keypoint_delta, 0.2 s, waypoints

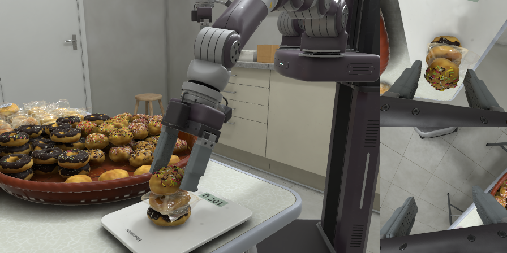R 51 30 1218, 0 100 0, -6 0 -100, 94. L -28 222 510, -33 90 -28, 65 0 -76, 72. Camera 318, 0 26 96, 100 0 0

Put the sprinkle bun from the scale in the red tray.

R500500500 L492509494500499499500500499
